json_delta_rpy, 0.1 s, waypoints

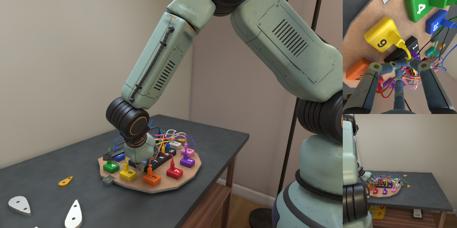R 427 123 815, 29 -56 -78, 37 -68 63, 1, tips 0 -4 143, 10 3 144, -11 3 144. Base. Camera 34 569 1143, 53 -80 -27, -83 -56 3

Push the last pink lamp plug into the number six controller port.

{"arm": {"position": {"x": -0.1, "y": 0.0, "z": -11.1}, "rotation": {"roll": 0.3, "pitch": 0.3, "yaw": 0.0}, "grip": 0.13, "thumb": {"thumb_x": 0.0, "thumb_y": 15.4, "thumb_z": -10.9}, "index": {"index_x": -29.0, "index_y": -14.0, "index_z": -22.0}, "middle": {"middle_x": 27.9, "middle_y": -13.5, "middle_z": -20.9}}, "base": {"forward": 0.0, "left": -0.3, "turn_left": 0.0}}
